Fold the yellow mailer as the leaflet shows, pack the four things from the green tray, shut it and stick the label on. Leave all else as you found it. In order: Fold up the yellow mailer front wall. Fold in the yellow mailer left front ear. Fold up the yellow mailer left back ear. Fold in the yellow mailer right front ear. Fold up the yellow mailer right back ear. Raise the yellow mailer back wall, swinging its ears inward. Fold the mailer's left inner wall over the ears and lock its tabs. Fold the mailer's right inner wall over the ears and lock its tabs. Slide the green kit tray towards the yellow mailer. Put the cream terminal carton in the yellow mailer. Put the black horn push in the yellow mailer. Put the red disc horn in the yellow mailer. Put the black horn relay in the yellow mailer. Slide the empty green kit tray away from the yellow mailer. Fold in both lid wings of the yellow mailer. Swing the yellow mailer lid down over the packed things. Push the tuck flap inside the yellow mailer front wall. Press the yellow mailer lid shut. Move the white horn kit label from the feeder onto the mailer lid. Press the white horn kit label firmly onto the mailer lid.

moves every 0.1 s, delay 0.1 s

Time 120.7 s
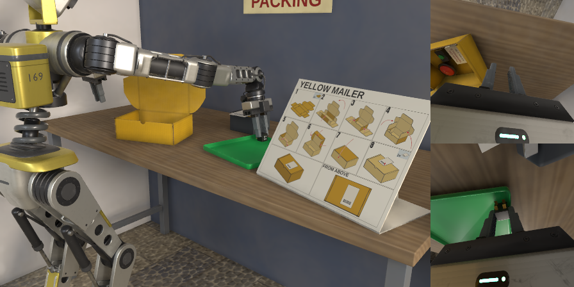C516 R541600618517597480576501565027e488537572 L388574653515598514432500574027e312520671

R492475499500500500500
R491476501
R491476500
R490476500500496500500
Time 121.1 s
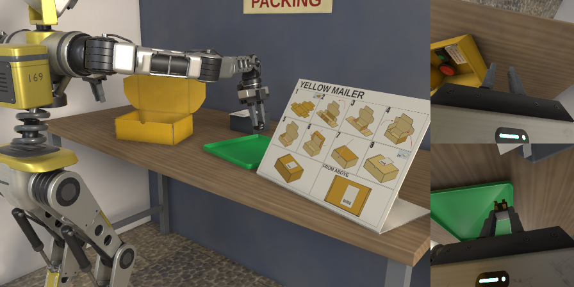C516 R537589618517597480576500565027e492532566 L388574653516598514432500574027e312520671

R489477499500492500500
R486480500500487500500
R483483501500483501500
R480487501500482501500
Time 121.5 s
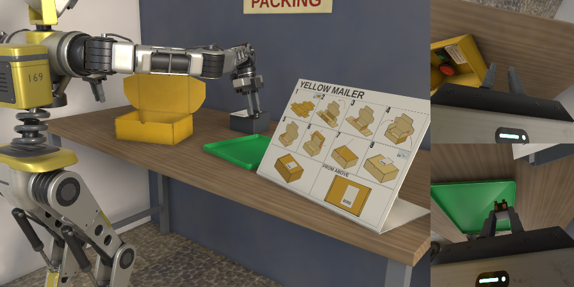C516 R533580618519597482570499571027e494529560 L388574653516598514432500574027e312520671

R478491500500482500500
R476496500499482500500
R475499500499482500500
R475500501500481501500
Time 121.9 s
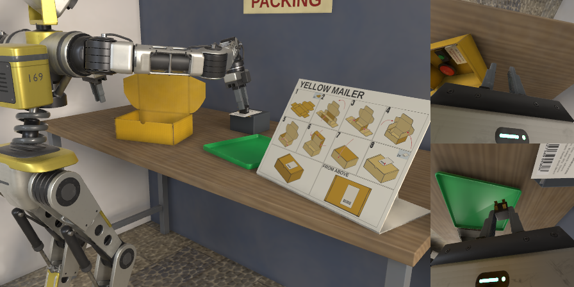C516 R523575618523597488545500589027e496528554 L388574653516598514432500574027e312520671

R475500501500481501500e502497489
R475500501500482500500
R474500501500482500500
R474501501500482500500
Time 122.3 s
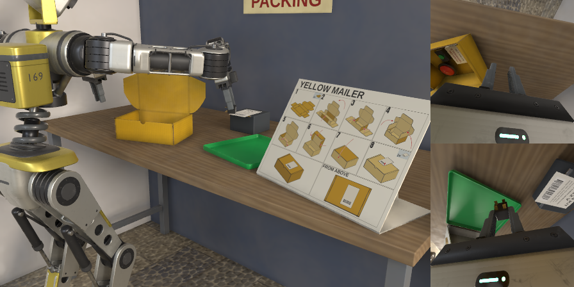C516 R512575618526597495519500598027e497528549 L388574653516598514432500574027e312520671

R475500502500481500500
R475500502500481501500
R474500502500482501500
R474501503500482500500
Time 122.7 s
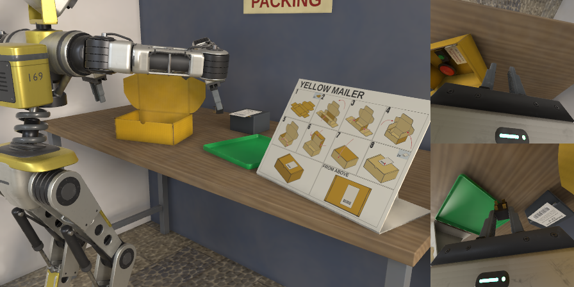C516 R501575619526597503491500600027e497528547 L388574653516598514432500574027e312520671

R474501503500482500500
R474501503500481500500
R474501504500481500500
R474501504500482500500
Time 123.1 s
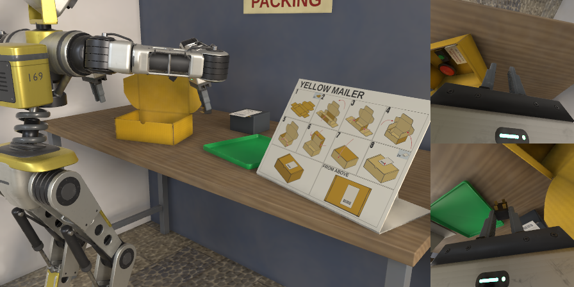C516 R490575620524596510464500593027e497529546 L388574653516598514432500574027e312520671

R474501503499482501500
R474501503499482501500e500499504
R474501503500481500500e500498504
R474501503500481500500e499500506
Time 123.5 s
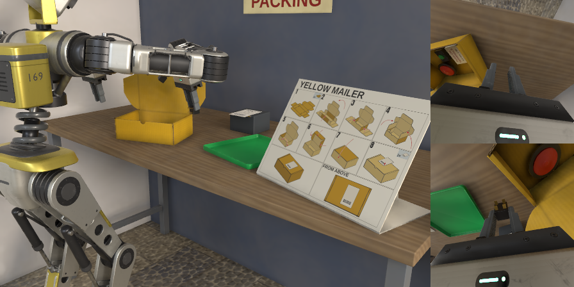C516 R479576622520597515440500580027e497529548 L388574653516598514432500574027e312520671

R474501503500482500500e499500507
R474501503500482500500
R474501503500482500500
R473501503500481501500
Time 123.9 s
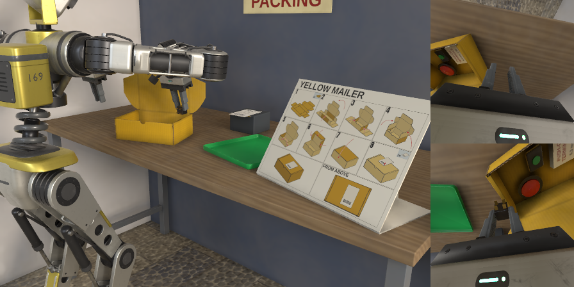C516 R467576623516597520420500560027e496529551 L388574653516598514432500574027e312520671

R474501503500482501500
R479501502500487500500
R484501501500493500500
R490501500500497500500
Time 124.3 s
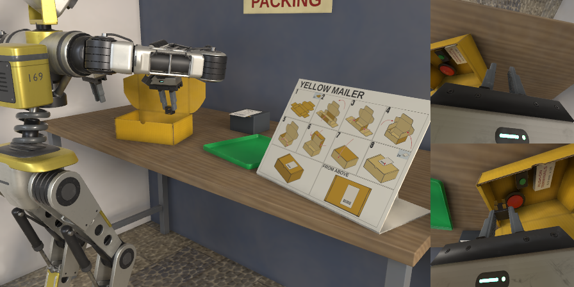C516 R457577625510597524408500539027e495530555 L388574653516598514432500574027e312520671

R495500500
hold
hold
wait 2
R500517500
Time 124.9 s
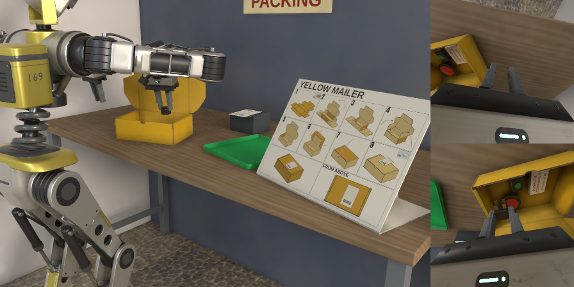C516 R454577625509597524407500536027e495531557 L388574653516598514433500574027e312520671

R500535500
R500543500
R500540500
R500533500
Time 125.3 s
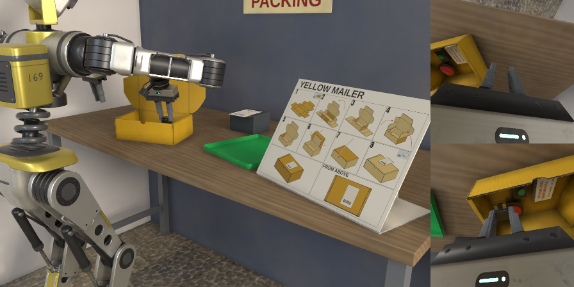C516 R454589625509597524407500536027e494536556 L388574653516598514432500574027e312520671

R500525500
R500516500e499504500
R500509500500500500513
R500504500
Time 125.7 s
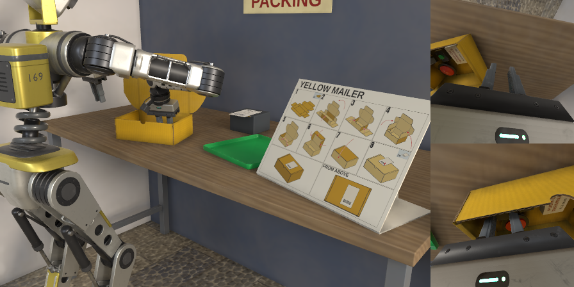C516 R454600625509597524407500536027e493541555 L388574653516598514432500574027e312520671

hold
hold
hold
hold
R500488500
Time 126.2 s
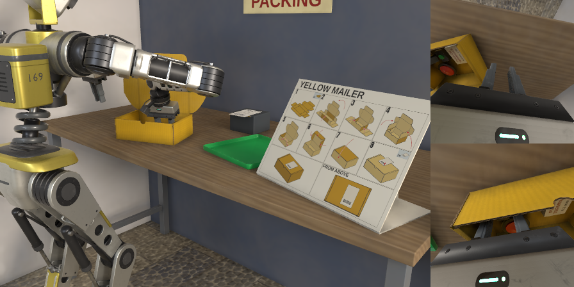C516 R454601625509597524407500536040e493541555 L388574653516598514432500574027e312520671

R500476500
R500470500
R500471500500501500500
R500471500500506500500
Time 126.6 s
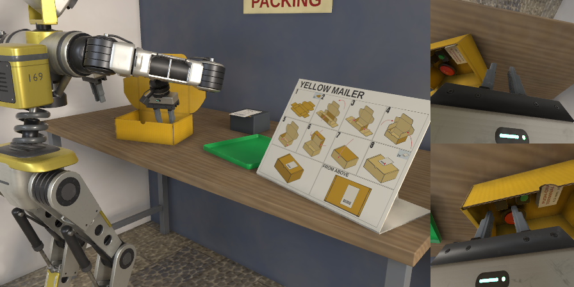C516 R454591625509597524407500536040e494538555 L388574653516598514432500574027e312520671

R501471499500512500500
R504472497500519500500e499486509
R507474495500525499500
R513480489500528499500
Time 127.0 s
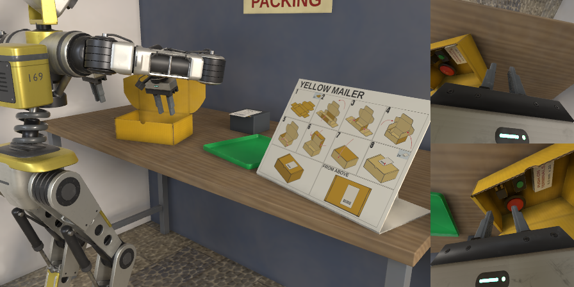C516 R455579624515597522417500556040e494533558 L388574653516598514432500574027e312520671

R519488484500529500497
R523495481500529500500
R523500480500529499500
R523502479500528499500
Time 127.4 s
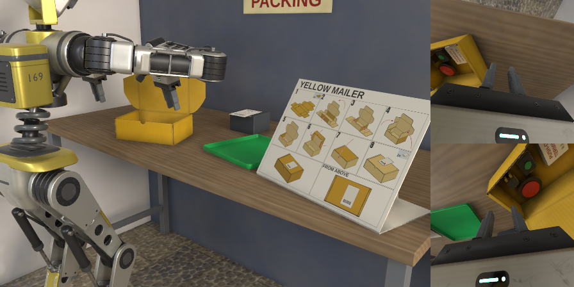C516 R463575617523596514448500585037e495530555 L388574653516598514433500574027e312520671

R523501479500528499500
R523501479500529499500
R522501480500529500496e502497483
R522501479500528500500e502496481
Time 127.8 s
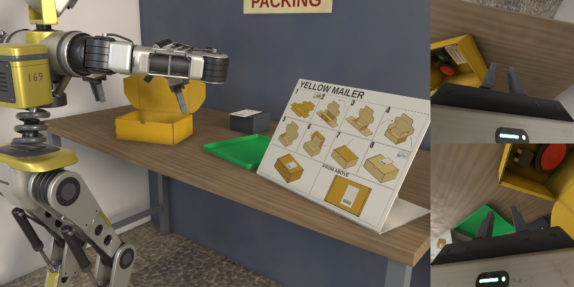C516 R473575608528596503488501599036e497531547 L388574653516598514432500574027e312520671

R522501479500528499500e501498483
R522503479499529499500e501499483
R521506480500529500500
R519510481500528500500
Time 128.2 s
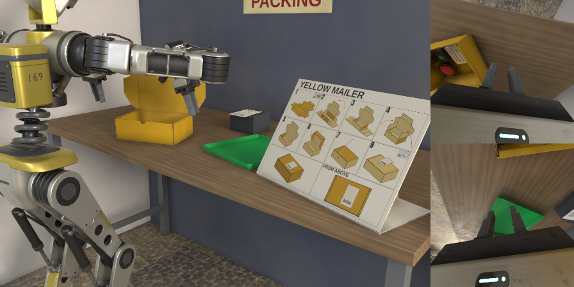C516 R482576599527596491531501595033e497529539 L388574653516598514432500574027e312520671

R517514482500528499497
R516518485500528499500
R514521487500527499500
R510518489500523499500
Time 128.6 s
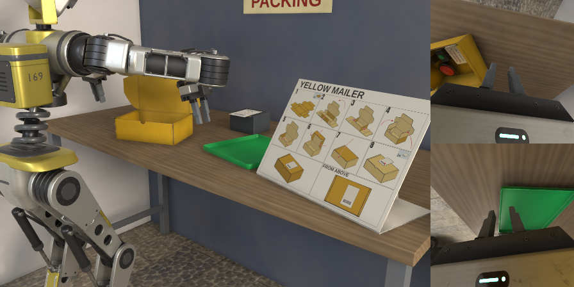C516 R490583592521596481567500574030e497531533 L388574653516598514432500574027e312520671

R507513492500518500500
R504508495500511500500
R502504498500505500500
hold
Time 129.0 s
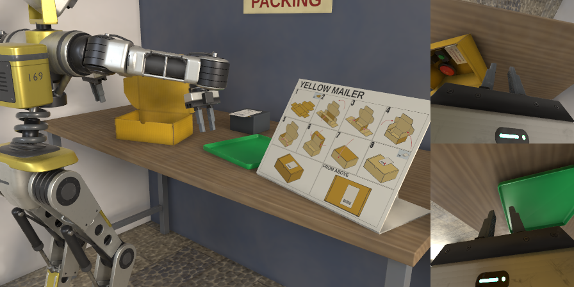C516 R492588588516596476582500557030e496532531 L388574653516598514432500574027e312520671

hold
R500500500
hold
R500502500
R500514498
R499526497
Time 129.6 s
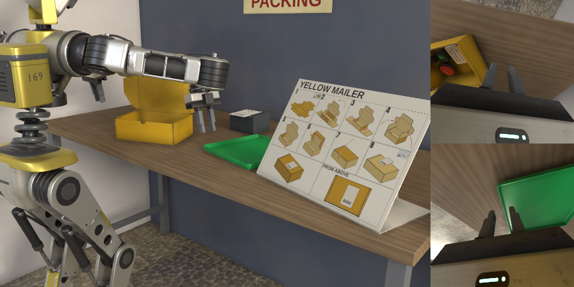C516 R492589588516596476582500557030e496532531 L388574653516598514432500574027e312520671

R499530497
R500528499
R500521500e500503503
R500514500500500500470
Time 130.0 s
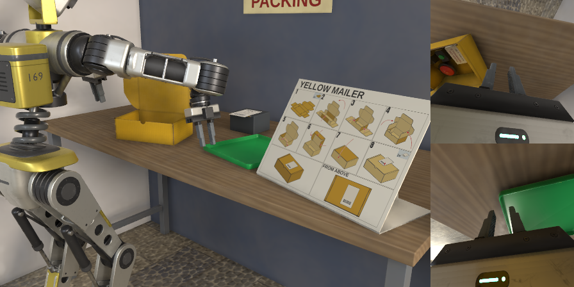C516 R492601587516596476582500557030e496536530 L388574653516598514433500574027e312520671

R500506501
hold
hold
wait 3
R505501505
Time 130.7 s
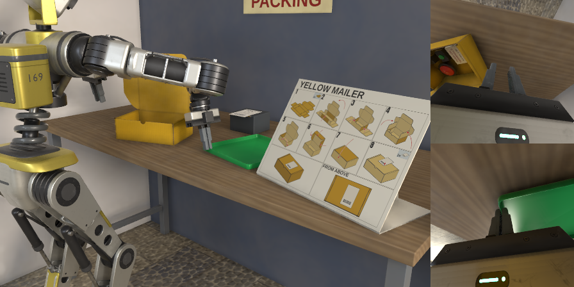C516 R492603587516596476582500557003e496536531 L388574653516598514432500574027e312520671

R511501511500501500500
R520501517
R528501522
R534501526
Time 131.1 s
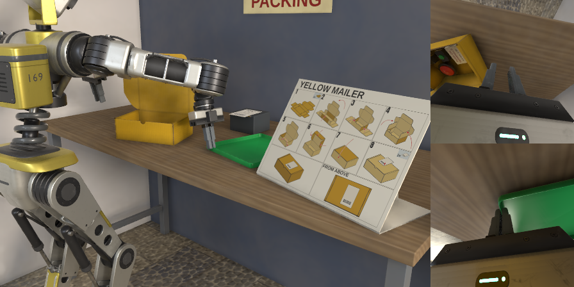C516 R497603591516596475583501556003e496537535 L388574653516598514432500574027e312520671

R537501528
R538501529
R538500529
R538500528
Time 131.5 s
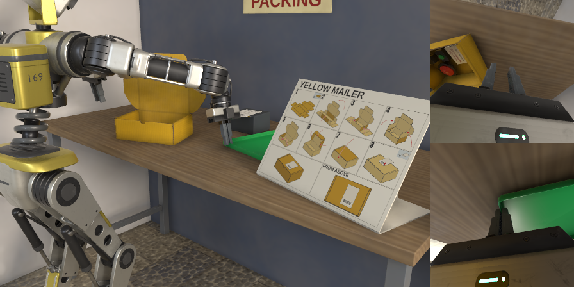C516 R512603603516596476583501556003e495539546 L388574653516598514432500574027e312520671

R540500525e492497535
R543500514501498499500e494495529
R545500500500496499500
R545501482500493499500
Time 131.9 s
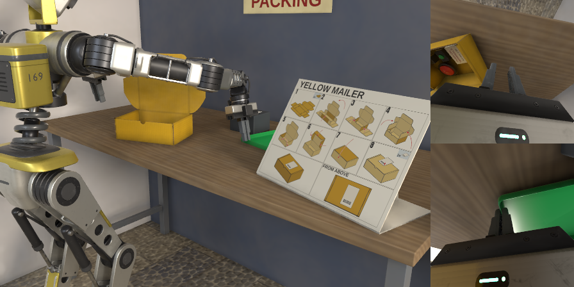C516 R529603613516596476582501557003e493538560 L388574653516598514432500574027e312520671

R542500469500491499500
R540500457500490499500
R537501453500490499500
R535500453499491499500
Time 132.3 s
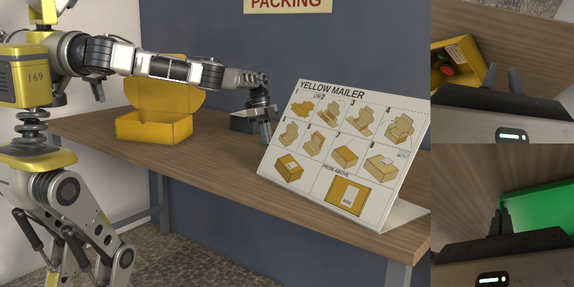C516 R547603601519596479574500567003e494537556 L388574653516598514433500574027e312520671

R534500456499493499500
R529500464500496500500
R523500472500498500500
R516500483
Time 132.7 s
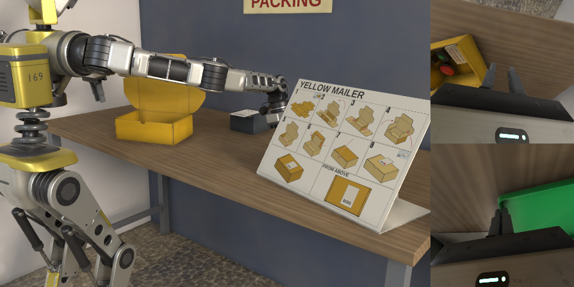C516 R561603582521596481566500575003e496537546 L388574653516598514432500574027e312520671

R510500491499500499519
R504500497
R501500499
hold
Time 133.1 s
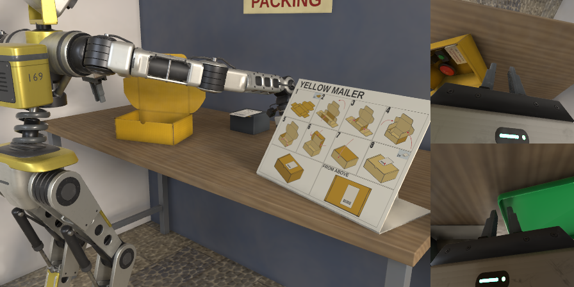C516 R565603577522596481565500576022e496537547 L388574653516598514432500574027e312520671

R500499500
R500494500
R500486501
R497477502e503487491
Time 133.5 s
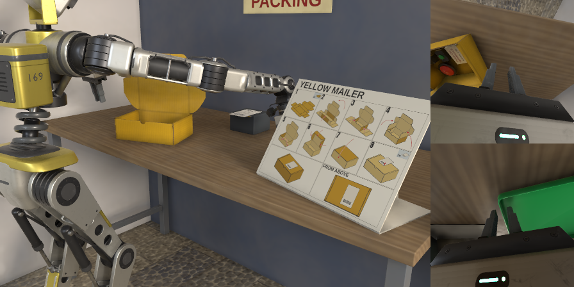C516 R565602577522596481565500576022e496536546 L388574653516598514432500574027e312520671

R494473503e503485488
R493475503
R494482502
R497489501
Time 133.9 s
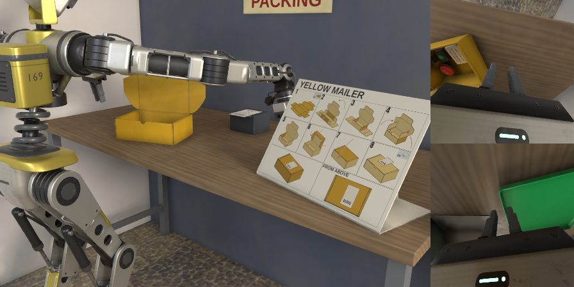C516 R563592578522596481565500576022e497531542 L388574653516598514432500574027e312520671

R499495501
hold
R500499500
hold
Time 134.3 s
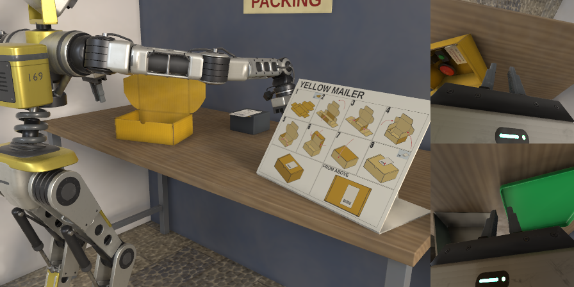C516 R563589579522596481565500576022e497530541 L388574653516598514432500574027e312520671

R500500500
R499501502500499501500
R492502507500492505500
R485503514501484509495
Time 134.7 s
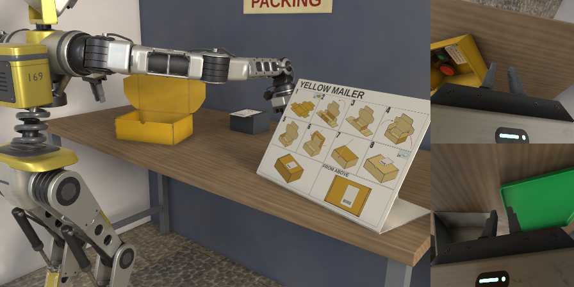C516 R562589579522596481565501576022e497530541 L388574653516598514433500574027e312520671

R478504519502476513500
R473504522503470516497
R471502524504466517500
R471500523506466516497
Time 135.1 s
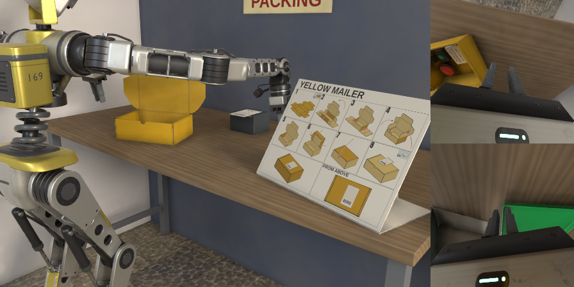C516 R554590586509599489536507593014e497531543 L388574653516598514432500574027e312520671

R472498523508466515500
R472497522510466514500 L501500501500501499505
R473496522511467513500e500499507 L504498508502505494500
R473495522513467512497 L507496514503509488511
